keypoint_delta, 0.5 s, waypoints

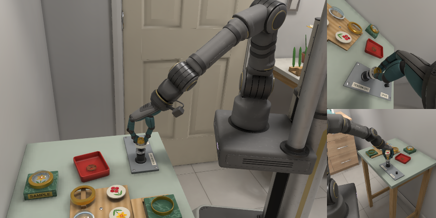R -45 464 727, -1 100 0, -100 -1 2, 12, tips 11 27 104, 14 53 105, 3 50 105. Base. Camera 1368, 2 45 89, 100 -4 0

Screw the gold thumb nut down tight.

R500492500511501500488501501t501492500i499507500m500508500 B500501500
